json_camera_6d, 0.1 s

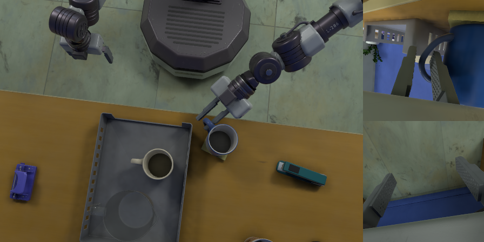R -283 -204 1039, 0 17 99, 99 12 -2, 104. L 53 10 900, -70 65 29, 61 76 -21, 24. Camera 1695, 0 -17 -99
{"right": {"position": [-0.283, -0.204, 1.039], "rotation": [0.124, -0.978, 0.166, 0.992, 0.123, -0.019], "gripper": 0.104}, "left": {"position": [0.053, 0.010, 0.900], "rotation": [0.358, -0.032, 0.933, 0.614, 0.761, -0.210], "gripper": 0.024}}

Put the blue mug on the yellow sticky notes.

{"right": {"position": [-0.283, -0.205, 1.039], "rotation": [0.124, -0.978, 0.168, 0.992, 0.123, -0.019], "gripper": 0.104}, "left": {"position": [0.054, 0.009, 0.899], "rotation": [0.358, -0.032, 0.933, 0.614, 0.761, -0.210], "gripper": 0.024}}
